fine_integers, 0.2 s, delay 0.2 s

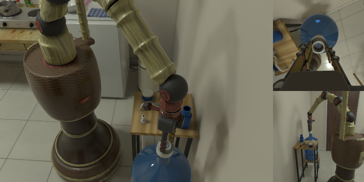R 719 54 147, -1 0 -100, 41 -91 -1, 41. Base. Camera 1001 -329 853, -55 48 -69, 66 75 -1
71906,5388,14726,-30675,-6497,94,4132,0,0,0

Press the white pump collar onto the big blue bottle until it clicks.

72109,5231,13232,-30743,-6520,59,3185,20,3,-1
